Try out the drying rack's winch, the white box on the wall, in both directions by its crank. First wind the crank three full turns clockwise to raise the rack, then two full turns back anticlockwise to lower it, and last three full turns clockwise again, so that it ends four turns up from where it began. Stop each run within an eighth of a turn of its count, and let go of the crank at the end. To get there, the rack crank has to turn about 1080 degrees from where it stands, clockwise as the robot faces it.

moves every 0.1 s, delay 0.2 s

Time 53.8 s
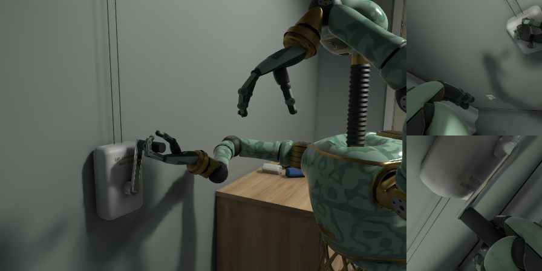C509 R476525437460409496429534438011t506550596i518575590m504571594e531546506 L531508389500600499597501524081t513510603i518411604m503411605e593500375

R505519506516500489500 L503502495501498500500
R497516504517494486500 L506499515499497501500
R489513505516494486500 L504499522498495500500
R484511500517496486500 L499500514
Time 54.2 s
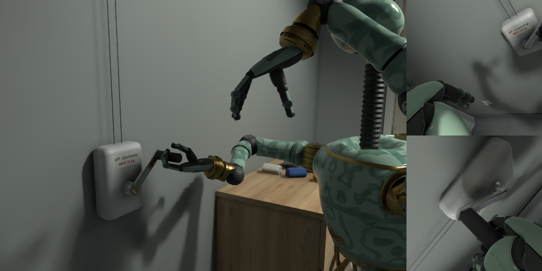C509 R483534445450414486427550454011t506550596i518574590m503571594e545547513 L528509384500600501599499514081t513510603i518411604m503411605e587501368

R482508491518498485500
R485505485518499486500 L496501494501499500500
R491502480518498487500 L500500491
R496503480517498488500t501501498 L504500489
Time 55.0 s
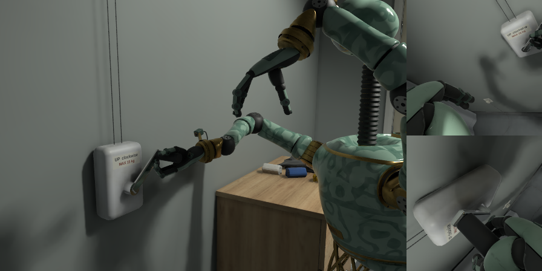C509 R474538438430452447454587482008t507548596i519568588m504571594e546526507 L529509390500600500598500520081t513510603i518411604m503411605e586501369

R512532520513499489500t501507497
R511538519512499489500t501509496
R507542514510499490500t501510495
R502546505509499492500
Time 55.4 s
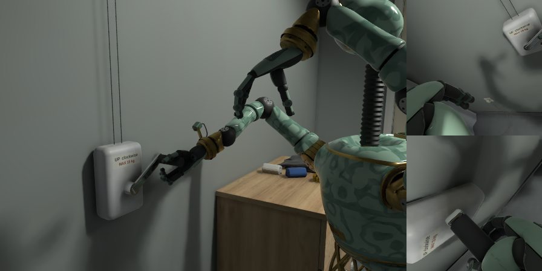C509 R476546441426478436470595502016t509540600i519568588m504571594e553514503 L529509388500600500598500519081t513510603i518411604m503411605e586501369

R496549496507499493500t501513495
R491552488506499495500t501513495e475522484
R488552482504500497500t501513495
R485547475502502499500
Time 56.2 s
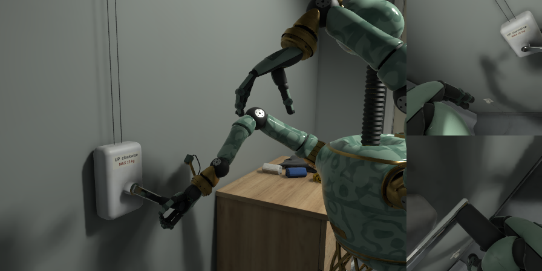C509 R472578435424501435483596522011t511546597i519568588m504571594e540524485 L530509391500600499598500519081t513510603i518411604m503411605e585502370

R475507458488506513500
R478501462489506510500
R483497470490505507500
R496495487488503507500
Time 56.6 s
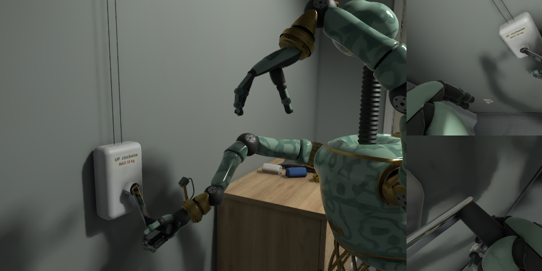C509 R464585424421481441468594512009t512547597i519568588m504571594e534544476 L529508392500600499598500519081t513510603i518411604m503411605e586502368

R508494504486502508500
R512493510484501508500
R512492513482500509500t499502499 L505499505
R511493515482500510500t499502499 L504499507
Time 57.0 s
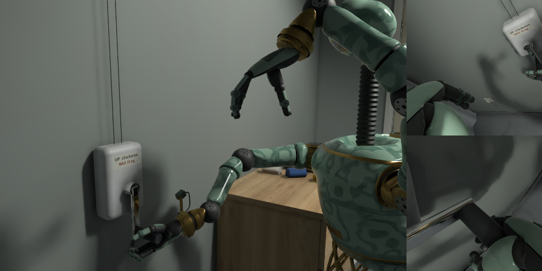C509 R460584418424462447457590496008t511548596i519567588m504571594e533553477 L528509388500600500598500520081t513510603i518411604m503411605e586502368

R509494516484500509500t495502498 L502499508
R507496513484500509500t493503497
R506498509485500510500t493502497
R505499504488500509500
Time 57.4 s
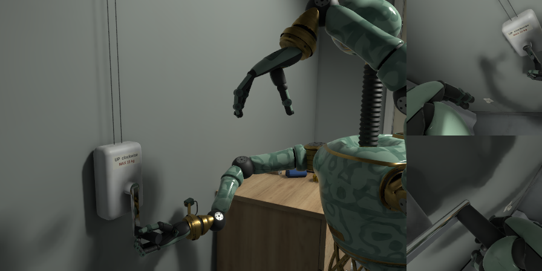C509 R465580422432440459445580474006t510551595i519567588m504571594e534561485 L529509389500600500598500519081t513510603i518411604m503411605e587501370

R505499501490499507500
R504499499t499500500
hold
hold
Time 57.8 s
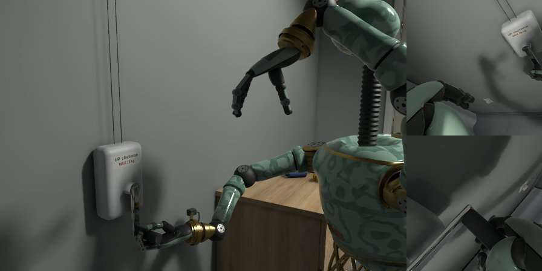C509 R466579426441424472436565459004t503553592i519567588m504571594e536568483 L528509390500600500598500519081t513510603i518411604m503411605e586501370

hold
Rt506504499
Rt513502501 L501501501
Rt513501501
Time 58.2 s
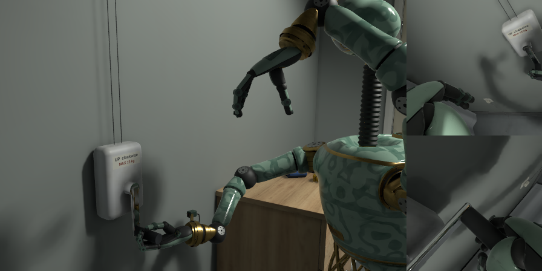C509 R467579426441424473436564459004t502553592i519567588m504571594e536568483 L529509389500600500598500519081t513510603i518411604m503411605e586501370

Rt510500501
hold
Rt502500500
hold
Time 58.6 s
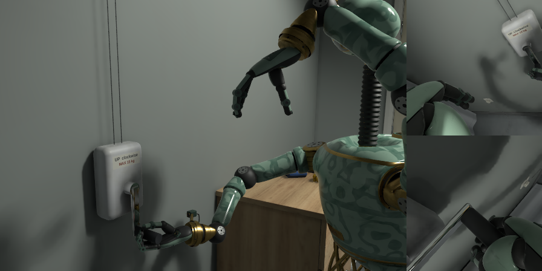C509 R467579426441424473436564459002t515554593i519567588m504571594e536568483 L528509389500600500598500519081t513510603i518411604m503411605e586501370

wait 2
R504500505497501502500
R507500509495501503500
R510500514494501504500
R513499520493502504500
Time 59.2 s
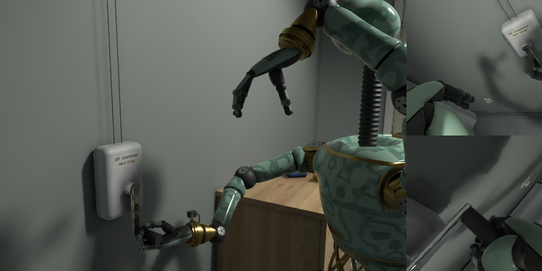C509 R467579426442423474435563458002t517554593i519568588m504571594e536569483 L529509389500600500598500519081t513510603i518411604m503411605e586501370

R518496527493502504500 L504499504
R521490533494502504500 L505498507
R522481535495502503500 L505499508
R521473534496502503500
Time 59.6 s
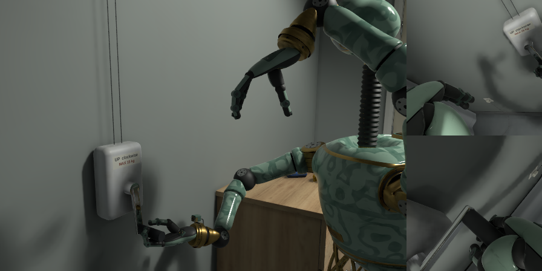C509 R471578432446417483431554453005t517554593i518573589m504571594e537571488 L528509388500600500598500519081t513510603i518411604m503411605e587501370

R519465529
R516458523
R511452514502500501500m500499500
R506447506504499500500
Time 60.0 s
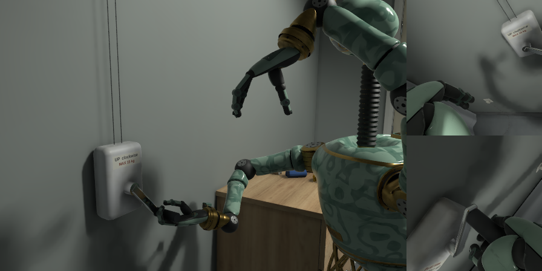C509 R479569446448415489429550451005t517554593i519572588m504571594e540565503 L528509390500600500598500519081t513510603i518411604m503411605e587501370

R500445496505498499500i500498500
R492442486506498498500m500499500 L502501497
R486445476506499497500m500499500
R481453467506499497500i500498500
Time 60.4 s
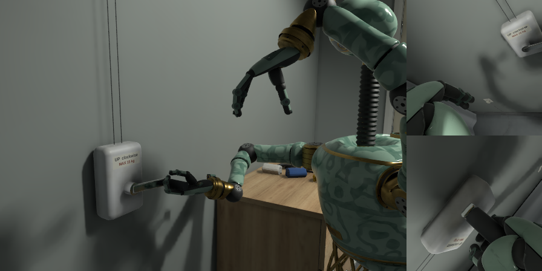C509 R481549450446417484431554452003t517554593i520569588m504571594e543553512 L529509391500600499598500519081t513510603i518411604m503411605e587501369

R476461460504498498500
R475472457502499498500m500501500
R475478457500500500500
R474478455498499500500
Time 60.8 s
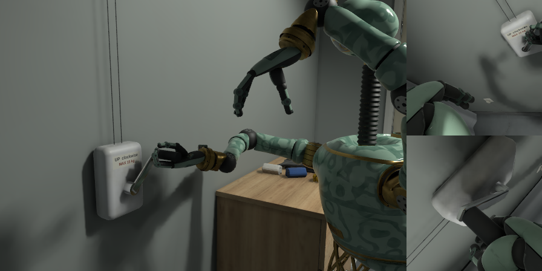C509 R474530439444421475434561456002t517554593i519568588m504570594e539540503 L529509390500600499598500519081t513510603i518411604m503411605e586502369

R471486451497499501500t501503498
R472493450498499501500t501505498
R479502458500499499500t501505498
R487510466502499498500t500505498
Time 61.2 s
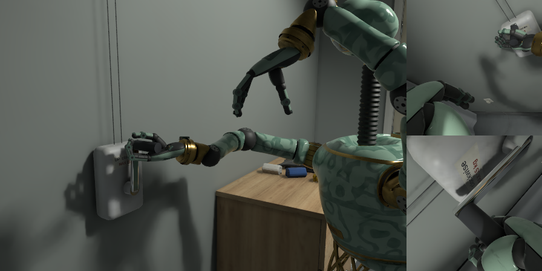C509 R462522420445420474434560454003t517553594i519567588m504571594e534539482 L528509391500600499598500519081t513510603i518411604m503411605e586502369

R494521472505498496500
R498535476509497493500
R498548479512497491500t499502498
R497558487513497490500t499500498
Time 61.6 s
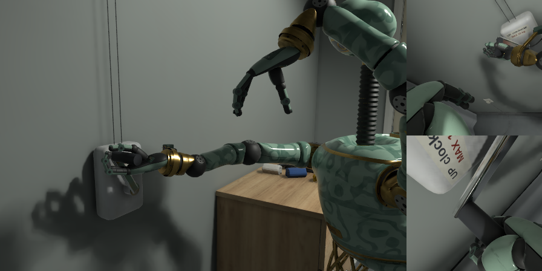C509 R455527408445423468437564455001t518556593i519567588m504571594e536545464 L529508391500600499598500519081t513510603i518411604m503411605e587501368

R497559495512497490500
R499554503511498490500t500506494
R502550508511499491500t502511491
R505547510510499493500t503516488
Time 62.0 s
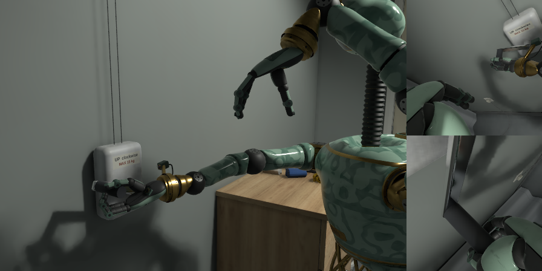C509 R453548398438439451448579466007t516549596i519567588m504571594e536551460 L529509388500600500598500520081t513510603i518411604m503411605e586501370

R508544511509499494500t505519486
R511541515508500494500t506518488
R513535521506501495500t506515490
R513531524504501496500t506510494
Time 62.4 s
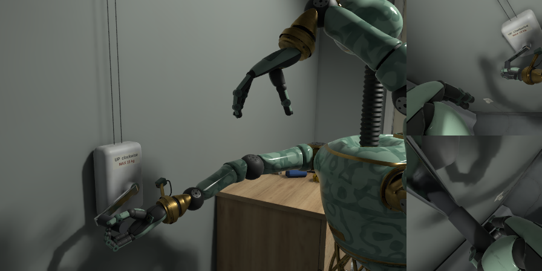C509 R453567400433454442458588478002t516555592i519567588m504571594e536554462 L529509389500600500598500519081t513510603i518411604m503411605e586501370

R513527526t505505498e496500522
R515523527t503501500e497502524 L500500502
R516520525499501501500t501497500
R515517523496501502500t497496498
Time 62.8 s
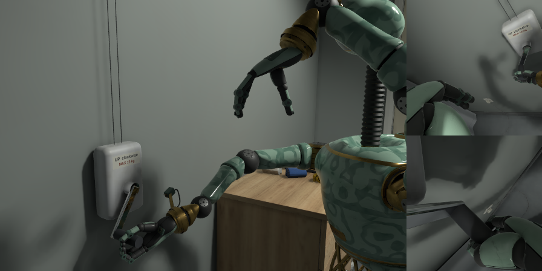C509 R458578408431460440461591485000t523558593i520568588m504571594e533552472 L529509389500600500598500519081t513510603i518411604m503411605e586501370

R513513520494501504500t495491501
R511508517492502505500t495489501
R509502511491503506500t500495499
R505495506490503507500t506510493
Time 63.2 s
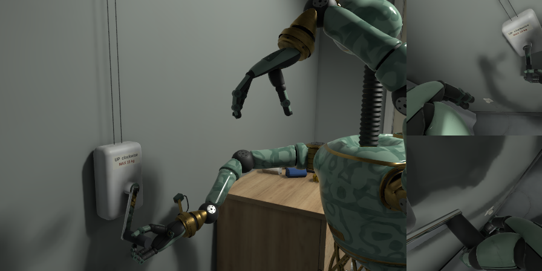C509 R462583416432455443457588481014t521543599i519568588m504571594e533555482 L528509389500600500598500519081t513510603i518411604m503411605e586501370

R502490502489503508500t510525483
R501487501488504509500t506524486
R502489504488504509500t501521489 L503500501
R503492507488503508500t495518493
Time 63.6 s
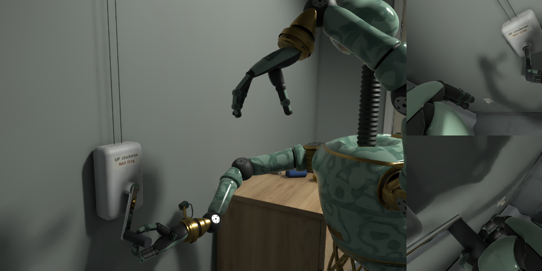C509 R463582419434441454449580470017t524544596i519575588m504571594e534562483 L528509389500600500598500519081t513510603i518411604m503411605e587501369

R506498511490503506500t491516495
R507503512493503504500t488510498
R506504510497502502500t486501501
R505503508
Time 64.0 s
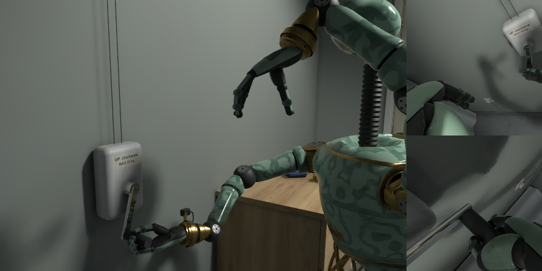C509 R463578419441426468438567459000t523562590i519574589m504571594e535567479 L529509388500600500598500519081t513510603i518411604m503411605e587501370

R504503507
Rt511491503
Rt509491503
Rt503491503 L502500502
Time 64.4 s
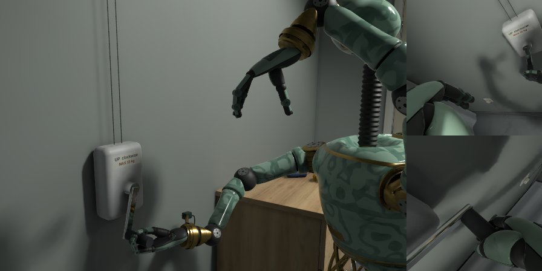C509 R464578421442424471436564457000t510563592i518573589m503571594e536568479 L528509389500600500598500519081t513510603i518411604m503411605e587501370

Rt503491503
Rt503498499
Rt502500499 L503500503
Rt498502498
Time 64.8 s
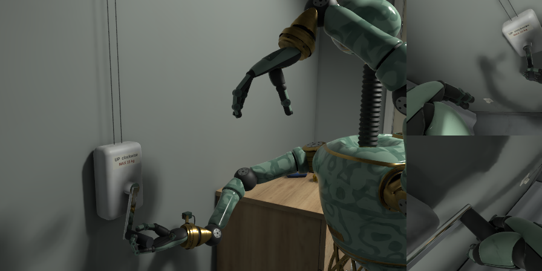C509 R464578421442424472436564457006t517553595i518573589m504571594e536568479 L528509389500600500598500519081t513510603i518411604m503411605e587501370

hold
L502500503
hold
hold
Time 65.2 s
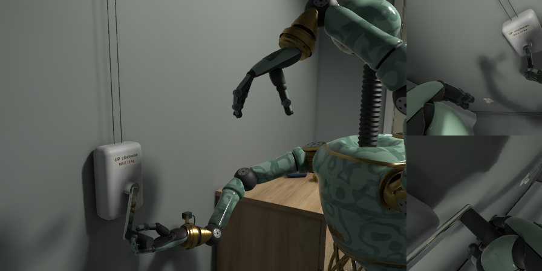C509 R464578421442424472436564457006t518554594i518573589m504571594e536568479 L529509389500600500598500519081t513510603i518411604m503411605e587501370

R506504510499502500500
R508506514498503501500
R511505519497504502500
R513502523495504502500
R515500526494504503500
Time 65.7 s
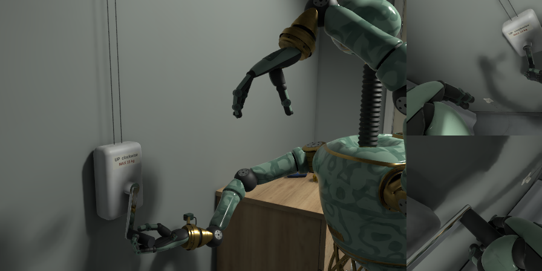C509 R465579422443422474435562457006t518554594i518573589m504571594e536569480 L529509389500600500598500519081t513510603i518411604m503411605e587501370

R517497528493504504500
R518492530494503504500
R520487530495502503500
R521481530496501503500
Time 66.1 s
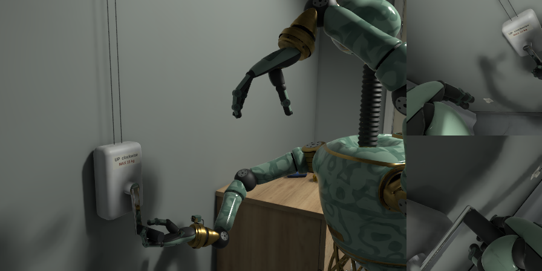C509 R470578431446417485430554454006t518554594i518573588m504571594e537571486 L528509389500600500598500519081t513510603i518411604m503411605e587501370

R520475529498500503500
R518467525500499502500
R516461520502499501500m500499500
R511455514503499500500
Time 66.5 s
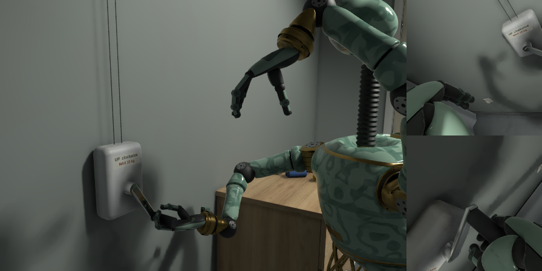C509 R477572443448415491428549451005t518554594i519572588m504572594e539567499 L528509389500600500598500519081t513510603i518411604m503411605e587501370

R505450505504499499500i500497500
R499448495505498498500m500498500
R492444486506498498500
R486447476506499498500i500499501
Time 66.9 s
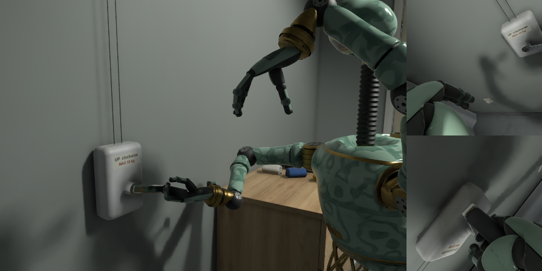C509 R481554450447416486430553452004t518554594i520570587m504571594e542556511 L529509390500600499598500519081t513510603i518411604m503411605e587501369

R481454468505499497500i500499500m500501500
R476463461504499497500i500499500
R475473458502499498500
R475479457500499500500
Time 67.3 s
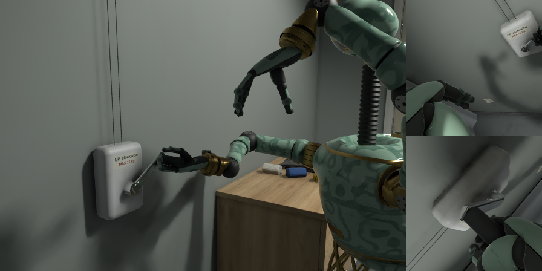C509 R477533443444420477433560456003t518554594i520568588m504570594e541542507 L529508391500600499598500519081t513510603i518411604m503411605e586501369

R474479457498499500500t500502499
R470486453497499500500t500504498
R471494450t499505498
R479503457500499500500t499505498
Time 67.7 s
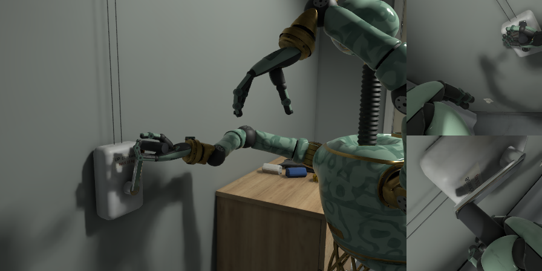C509 R465523426445421474435561455004t517553594i520567588m504571594e535537489 L529509390500600499598500519081t513510603i518411604m503411605e586501369

R487510466502499499500
R493522472506498495500t500503498
R498536475509497492500t501502498
R498549479511497490500t502500498
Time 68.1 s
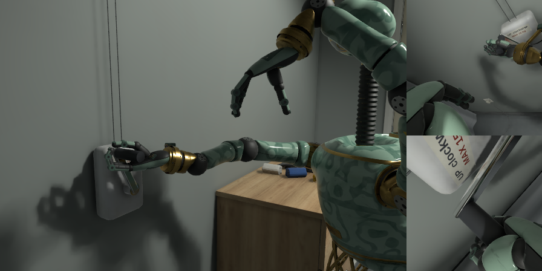C509 R455525410446421471435561454002t517555594i520567588m504571594e535544467 L528509391500600499598500519081t513510603i518411604m503411605e587501368

R496558488513497490500t502499499 L497502499
R497560495513498490500t501503497
R498555503511498491500t501509494
R502551508510498492500t500515490
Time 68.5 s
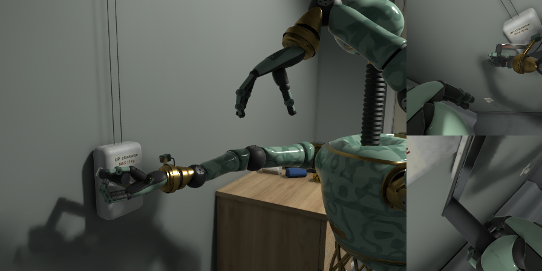C509 R454542399440434455446576463007t518549596i520567588m504571594e536549460 L529509387500600500598500520081t513510603i518411604m503411605e586501369

R505549510510499492500t501520486
R508545512509500493500t501520486
R511541515508500494500t503518486
R513538521508500494500t504514489
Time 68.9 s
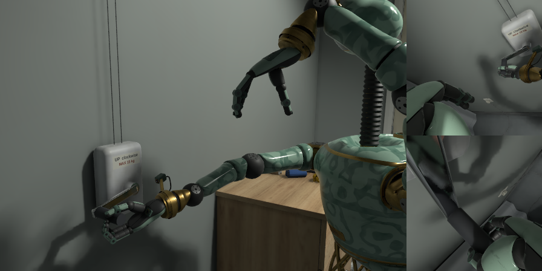C509 R453563399434450444456586475005t516552594i520568588m504571594e536553461 L528509390500600500598500519081t513510603i518411604m503411605e586501370

R515536526509501493500t506508494
R517531530508501494500t507503498
R518526534507502495500t508498500e498486522
R519520534506502496500t501495500
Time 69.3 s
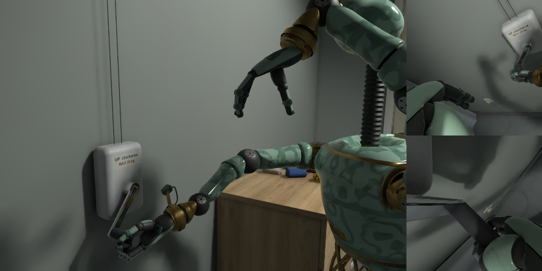C509 R457577406430463438463592487000t517560591i520569588m504571594e534551469 L529509389500600500598500519081t513510603i518411604m503411605e586501370

R519515533504502497500t496490503
R516510528503502498500t494487505
R513506521503502498500t497486504
R510504513t503496500
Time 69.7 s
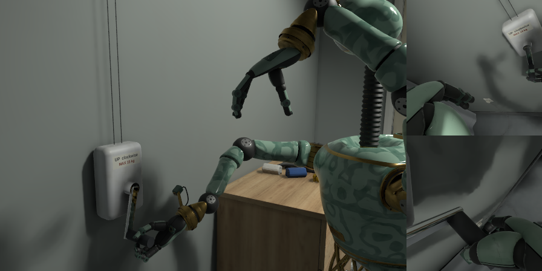C509 R464585419427472437468595496014t521543599i520569588m504571594e534543482 L528509389500600500598500519081t513510603i518411604m503411605e586501370

R506502506t508511493
R502502501501500500500t505519491 L501501498
R500503497t499517493
Rt495512496
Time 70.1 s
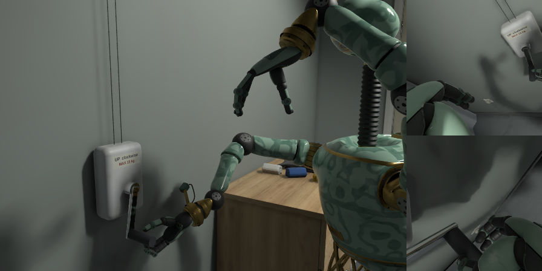C509 R467585424426474438468595498020t522537600i520568588m504571594e534541484 L529508390500600499598500519081t513510603i518411604m503411605e587501370

Rt491519491 L499502498
Rt489523486
Rt490525482
Rt490511494
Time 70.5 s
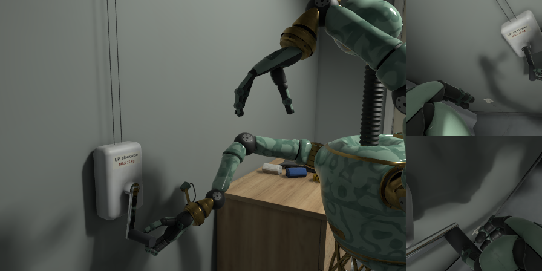C509 R467585424426474438468595499010t522547598i520567588m504571594e534542483 L529509390500600499598500519081t513510603i518411604m503411605e586501370

Rt489480506
Rt492474506
Rt495473506
Rt500472502
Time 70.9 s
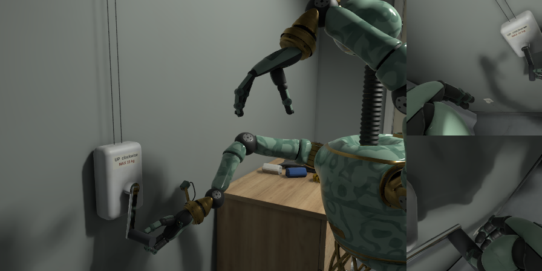C509 R466585425426474438468595499009t517548599i520567588m504572594e534542482 L529509391500600499598500519081t513510603i518411604m503411605e586502369

R503499501t503475500
R505497506t502489500
R505497507t500502500
Rt499509500
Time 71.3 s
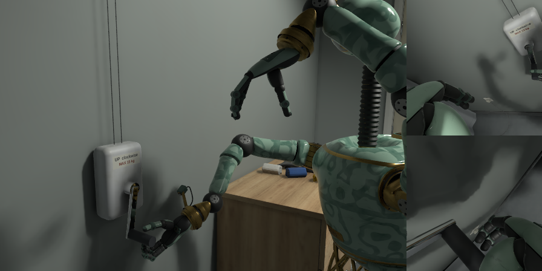C509 R465587421426475437469595500043t513514605i520567588m504571594e534542482 L528509388501600500598499520081t513510603i518411604m503411605e586501369

hold
Rt500505500
hold
hold
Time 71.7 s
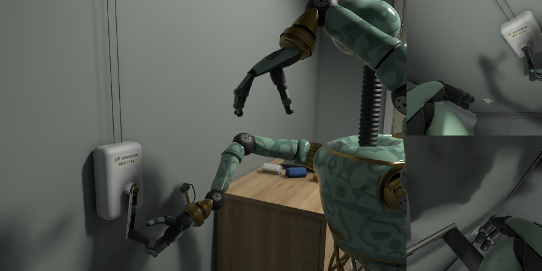C509 R467586424426475438468595499041t513516605i520567588m504571594e534542483 L529509390500600500598500519081t513510603i518411604m503411605e586501370

R502499499
hold
R500501499
R496503497501501500500
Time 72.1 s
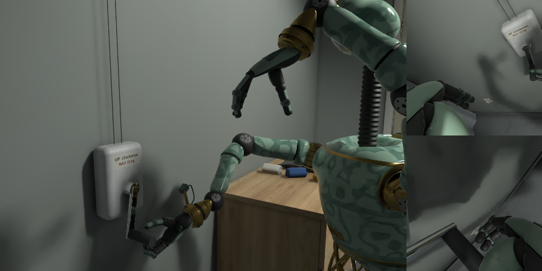C509 R466586423426475438469595499039t513519605i520567588m504571594e534542483 L528509389500600500598500519081t513510603i518411604m503411605e586501370

R492502493501502500500
R489500489501502500500
R487497486
R487494484501502501500
